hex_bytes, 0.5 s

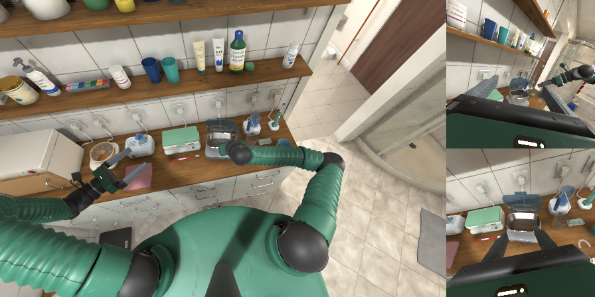R 16 717 435, -18 75 64, 96 0 26, 65. L -352 616 300, 65 7 76, 76 -13 -64, 110. Base. Camera 1858, 0 87 49, 100 0 0

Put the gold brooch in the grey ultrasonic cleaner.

7917EF7868377CE7C4692800800800800800800000800800800
